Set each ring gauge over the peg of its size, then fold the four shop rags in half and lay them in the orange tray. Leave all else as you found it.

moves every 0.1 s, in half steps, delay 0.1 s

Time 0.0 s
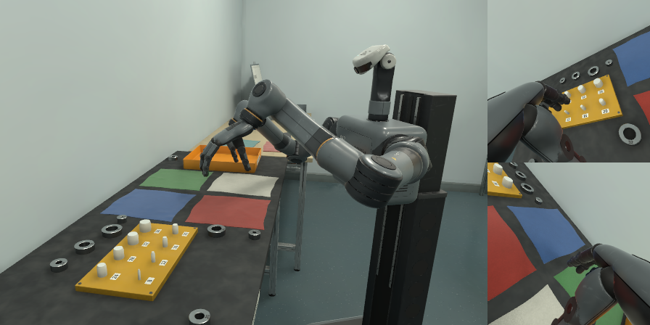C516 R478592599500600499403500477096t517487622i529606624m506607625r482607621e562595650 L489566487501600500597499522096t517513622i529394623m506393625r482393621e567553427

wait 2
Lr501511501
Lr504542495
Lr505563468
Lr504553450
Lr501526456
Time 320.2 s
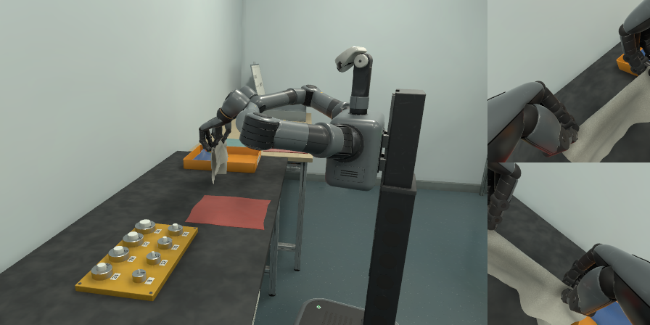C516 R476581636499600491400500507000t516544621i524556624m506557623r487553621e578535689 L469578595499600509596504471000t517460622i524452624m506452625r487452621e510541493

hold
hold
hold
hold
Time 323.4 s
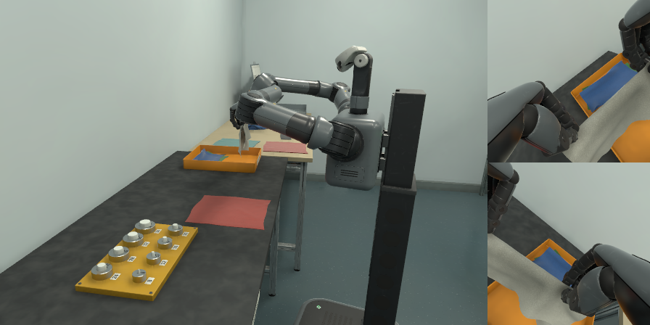C516 R502567693499600491400499503000t516544621i524556624m506557623r487553621e616533698 L496566652500600508597502475000t517460622i524452624m506452625r487452621e506533550

R519500553 L518500551
R518498551 L518502551
R518498551 L520500550
R517500553500498500500 L520502550
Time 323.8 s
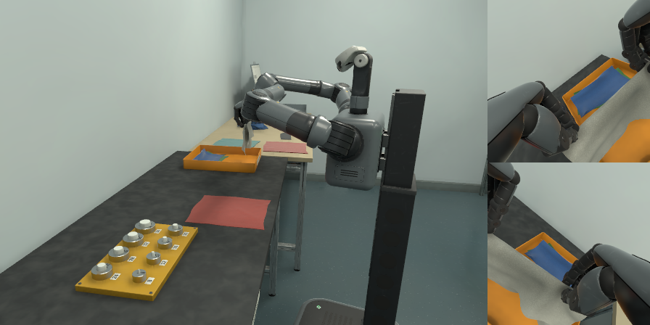C516 R506568705499600491400499503000t516544621i524556624m506557623r487553621e619533698 L501566664500600508597502475000t517460622i524452624m506452625r487452621e512533564

R516506550 L517510547502498499500e529496544
R513522538e508496498 L512526536
R508538523e510502499 L508540521
R503544510502500501500e509508502 L502546508
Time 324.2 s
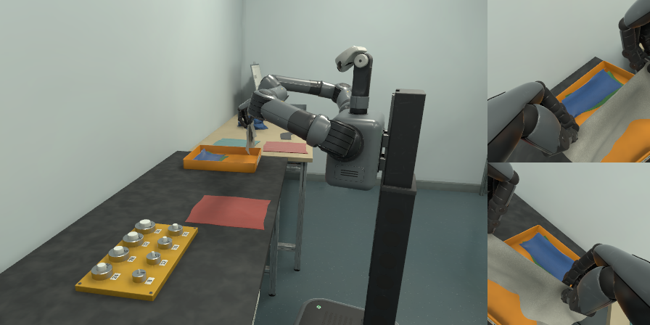C516 R509571714498600491400499502000t516544621i524556624m506557623r487553621e620533698 L504570672501600509597502476000t517460622i524452624m506452625r487452621e516533570

R501546502e506504500 L498546501500500500500
R500534500500500500500e504506501 L499540498
R502522499e502506501 L499528498
R502512499 L499514498
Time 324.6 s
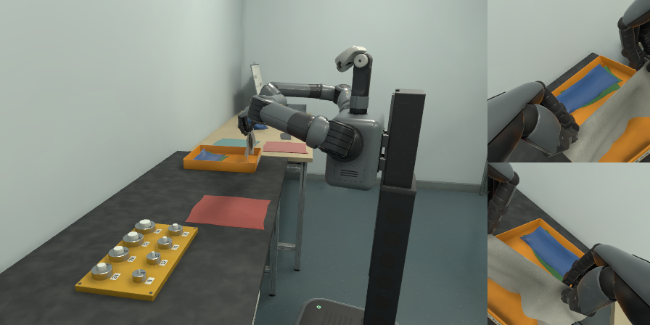C516 R509580714498600491400499501000t516544621i524556624m506557623r487553621e621535698 L504579673500600509597502476000t517460622i524452624m506452625r487452621e516537571

hold
hold
hold
hold
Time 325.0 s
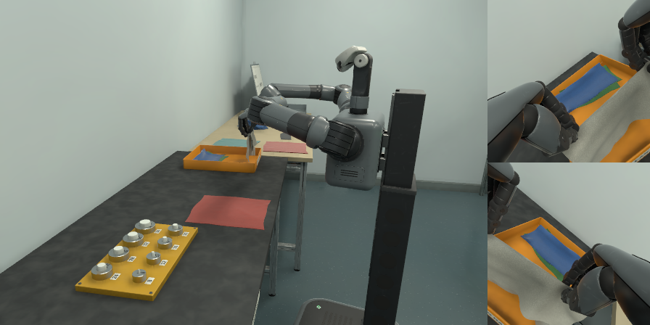C516 R509581714498600491400498501000t516544621i524556624m506557623r487553621e621535698 L504580673500600509597502476000t517460622i524452624m506452625r487452621e515538571

hold
hold
hold
hold
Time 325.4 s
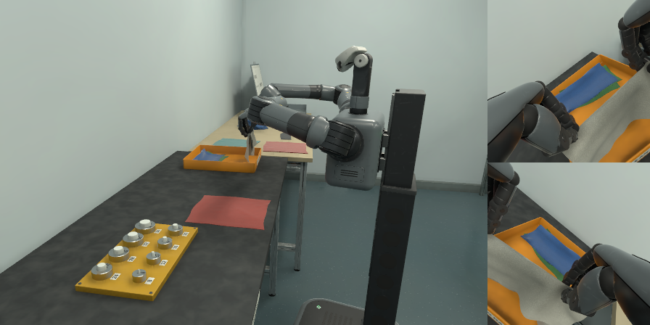C516 R509581714498600491400498501000t516544621i524556624m506557623r487553621e621535698 L504580673500600509597502476000t517460622i524452624m506452625r487452621e515538571

hold
hold
hold
hold
hold
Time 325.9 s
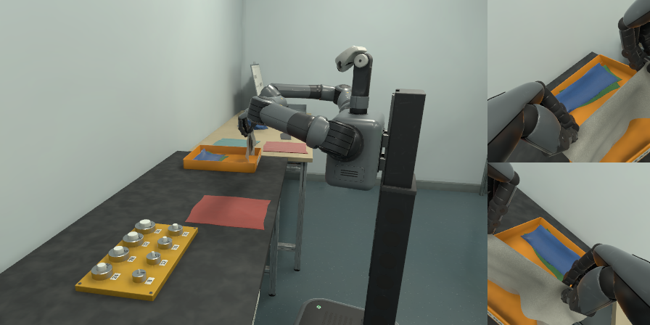C516 R509581714498600491400498501000t516544621i524556624m506557623r487553621e621535698 L504580673500600509597502476000t517460622i524452624m506452625r487452621e515538571

hold
hold
R496504499 L495508497
R494512500 L493514498
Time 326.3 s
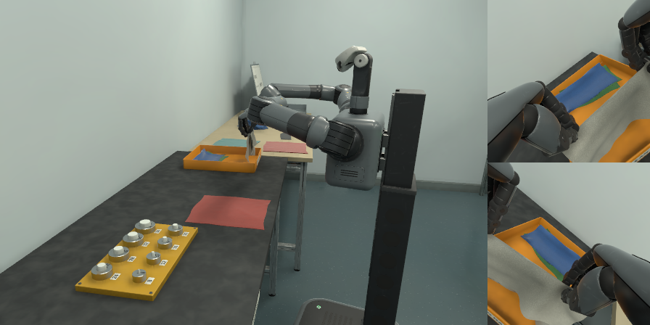C516 R509581714498600491400498501000t516544621i524556624m506557623r487553621e621535698 L504580673500600509597502476000t517460622i524452624m506452625r487452621e515538571

R488518501 L487520499
R484522502 L482522501
R480520503 L477522500
R476518503 L473520501
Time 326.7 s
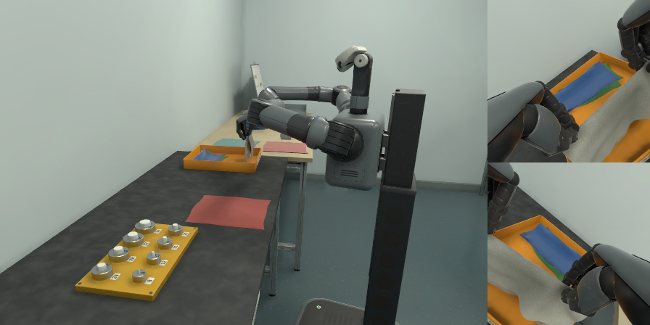C516 R506585714498600491400499501000t516544621i524556624m506557623r487553621e619536699 L501584673500600509597502476000t517460622i524452624m506452625r487452621e515540571

R474516503 L471516502
R476516503 L473516501
R476514503 L473516501
R476514504 L473518501
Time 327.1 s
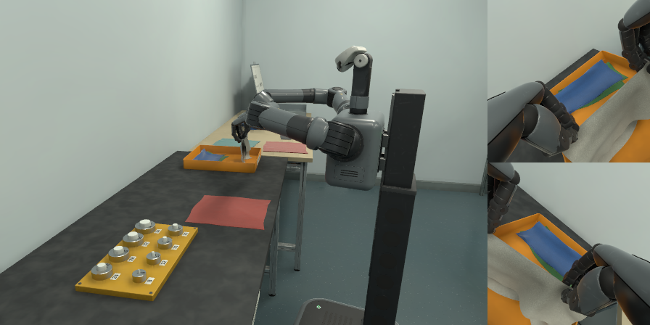C516 R501589715499600491400499501000t516544621i524556624m506557623r487553621e614538699 L496587674501600509597502476000t517460622i524452624m506452625r487452621e515542571

R476516504 L471518502
R476516503 L471516502
R476516503 L471516502
R478516502 L473516499
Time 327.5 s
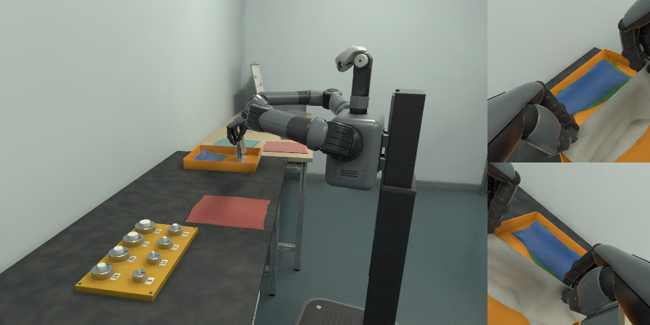C516 R495592716498600491400499501000t516544621i524556624m506557623r487553621e608540700 L490591675501600509597502476000t517460622i524452624m506452625r487452621e515545572

R478516502 L473518501
R478516504 L473518501
R478518504 L475520501
R478520504 L475520501
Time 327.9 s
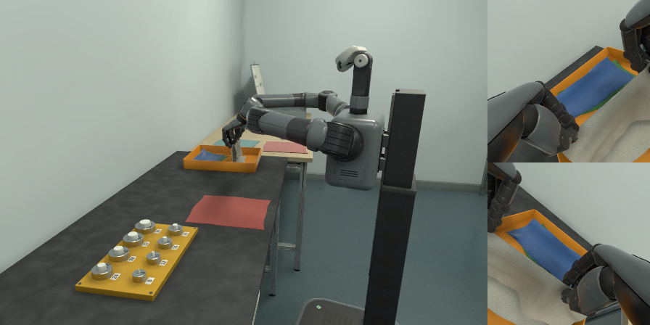C516 R491596716499600491400499501000t516544621i524556624m506557623r487553621e603543699 L485594675501600509597501476000t517460622i524452624m506452625r487452621e515547573

R480520503e478504496 L475522501
R482520501 L477524500
R482520501 L477524500
R482522503 L477524500
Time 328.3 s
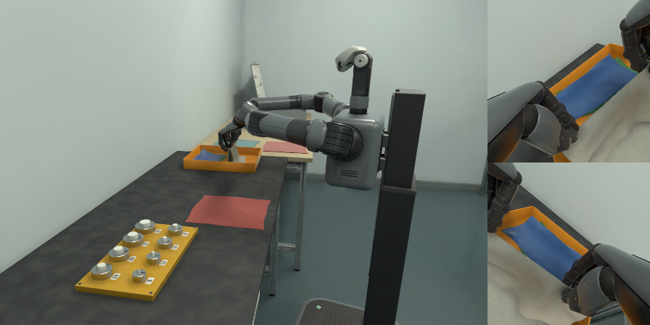C516 R486601717499600491400499501000t516544621i524556624m506557623r487553621e596545698 L480600676501600509597501476000t517460622i524452624m506452625r487452621e516550574

R482522503 L478524502
R482522503 L477524500
R484522502 L479526500
R486522502 L481526499e504508505
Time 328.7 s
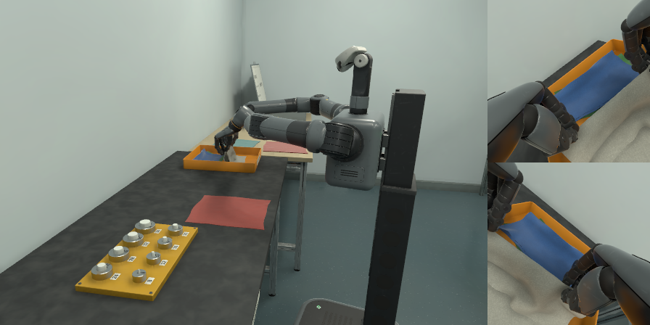C516 R482606717498600491400499501000t516544621i524556624m506557623r487553621e593547698 L476604677501600509597501476000t517460622i524452624m506452625r487452621e517553575

R488524501 L484526500
R488524501 L484526500
R488522503 L484528500
R488522501 L483526498
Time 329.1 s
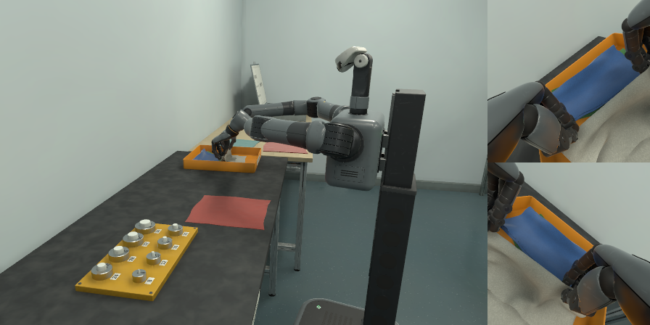C516 R479611718498600491400499501000t516544621i524556624m506557623r487553621e588551696 L472610677501600509597501476000t517460622i524452624m506452625r487452621e518556577

R490522501 L485526500
R492520502 L487524499
R494514502 L489520499
R496508501 L494514500
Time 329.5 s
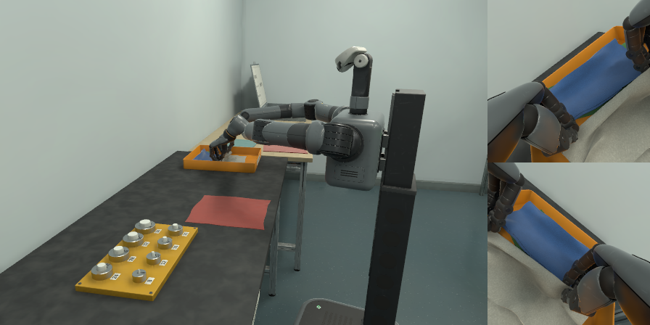C516 R477615718498600491400499501000t516544621i524556624m506557623r487553621e586553696 L470615677501600509597502476000t517460622i524452624m506452625r487452621e520559579

L498508499
hold
R500500500
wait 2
R504494501 L501494498
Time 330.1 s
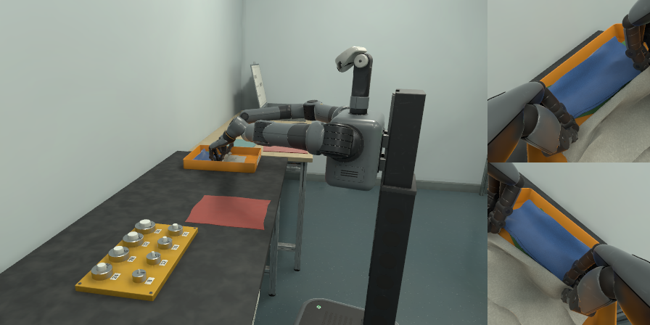C516 R477616718498600491400498501000t516544621i524556624m506557623r487553621e585554695 L469616678501600509597502476000t517460622i524452624m506452625r487452621e521560579

R506486500 L505488496
R510478499 L512480497
R512474499e516478504 L516476498
R514472498 L516474498
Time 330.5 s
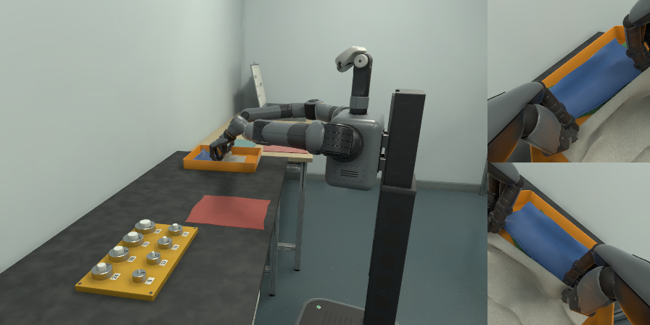C516 R478614718498600491400498501000t516544621i524556624m506557623r487553621e587553696 L471614677500600509597502476000t517460622i524452624m506452625r487452621e519559578

R515472500 L515474496
R515474500 L516474498
R515474500 L516474498e494478493
R516474500 L518476497
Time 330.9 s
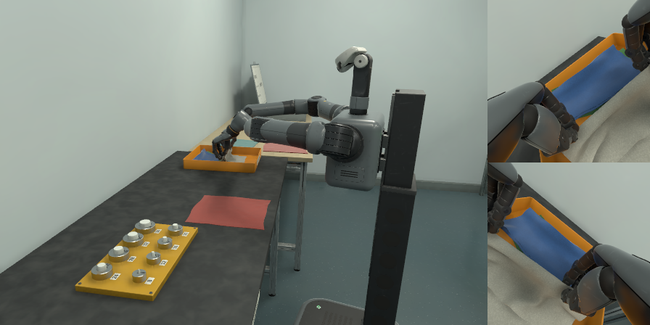C516 R481609718498600492400498501000t516544621i524556624m506557623r487553621e591549697 L474608677500600509597502476000t517460622i524452624m506452625r487452621e517556576

R518474497 L519476495
R518474497 L519476495
R516474500 L518476497
R518474499 L518478497
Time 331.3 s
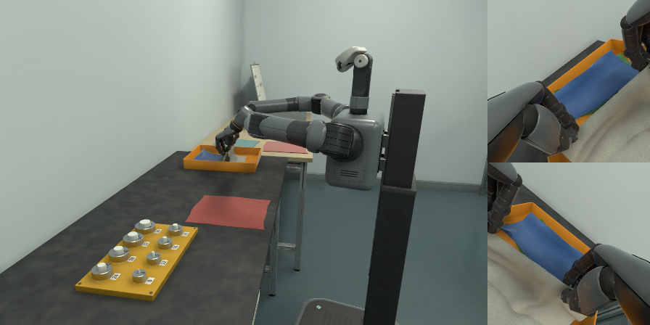C516 R484603717498600491400498502000t516544621i524556624m506557623r487553621e595546698 L478603676500600509597502476000t517460622i524452624m506452625r487452621e516552574

R518476499 L520478497
R520476499 L522478496
R522476498 L522478496
R524480497 L522482496
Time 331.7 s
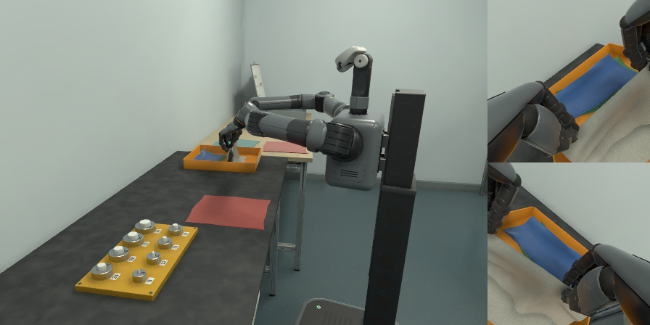C516 R488599717498600491400498501000t516544621i524556624m506557623r487553621e599543699 L482598676500600509597502476000t517460622i524452624m506452625r487452621e515549573

R526484497 L524486496
R529488498 L526490495
R531492498 L528492496
R531496498 L530496496
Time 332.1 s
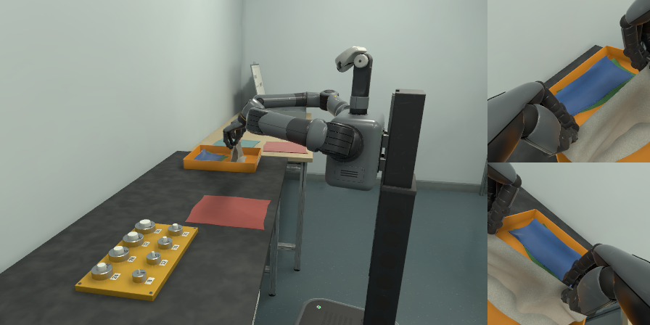C516 R494595716498600491400498501000t516544621i524556624m506557623r487553621e605541700 L487595675500600509597502476000t517460622i524452624m506452625r487452621e514547572

R531498498 L528498494e499488496
R528498496 L526500495
R526498497 L524500496
R520498499 L520500497
